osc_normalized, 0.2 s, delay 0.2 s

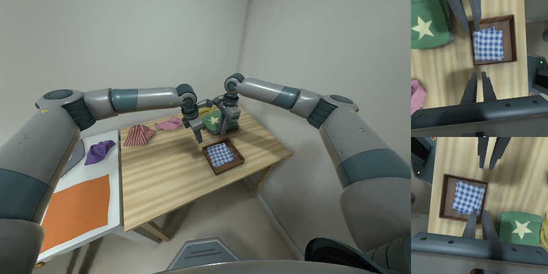R 649 -156 144, -5 14 -99, 94 35 0, 14. L 603 -30 143, 6 -16 -99, -94 -34 0, 14. Base. Camera 131 -9 660, 68 -8 -73, -11 -99 0

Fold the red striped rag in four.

[0.002, -0.002, -0.002, 0.000, 0.000, 0.000, 0.78, 0.002, -0.002, -0.001, 0.000, 0.000, 0.000, 0.79, 0.171, -0.122, 0.165]
